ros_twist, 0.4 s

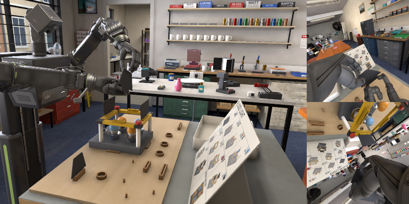R 568 -201 302, 96 -24 11, 26 87 -42, 25, tips 13 14 91, 14 65 92, 5 38 53, -9 36 47, -18 35 43. L 562 -164 372, 4 -45 -89, -96 22 -15, 19, tips 13 -24 104, 20 -55 105, 5 -55 105, -8 -34 56, -18 -33 50. Base. Camera 860 -964 476, -23 94 -26, 97 25 3

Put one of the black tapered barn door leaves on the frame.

right_twist: {linear: {x: 0.000, y: 0.000, z: 0.000}, angular: {x: 0.00, y: 0.00, z: 0.00}}
right_gripper: {position: 0.010}
right_thumb: {thumb_x: 0.000, thumb_y: 0.000, thumb_z: 0.000}
right_index: {index_x: 0.000, index_y: 0.000, index_z: 0.000}
right_middle: {middle_x: 0.000, middle_y: 0.000, middle_z: 0.000}
right_ring: {ring_x: 0.000, ring_y: 0.000, ring_z: 0.000}
right_little: {little_x: 0.000, little_y: 0.000, little_z: 0.000}
left_twist: {linear: {x: 0.000, y: -0.018, z: -0.036}, angular: {x: 0.00, y: 0.00, z: 0.00}}
left_gripper: {position: 0.020}
left_thumb: {thumb_x: 0.000, thumb_y: 0.000, thumb_z: 0.000}
left_index: {index_x: 0.000, index_y: 0.000, index_z: 0.000}
left_middle: {middle_x: 0.000, middle_y: 0.000, middle_z: 0.000}
left_ring: {ring_x: 0.000, ring_y: 0.000, ring_z: 0.000}
left_little: {little_x: 0.000, little_y: 0.000, little_z: 0.000}
cmd_vel: {linear: {x: 0.000, y: 0.000}, angular: {z: 0.000}}
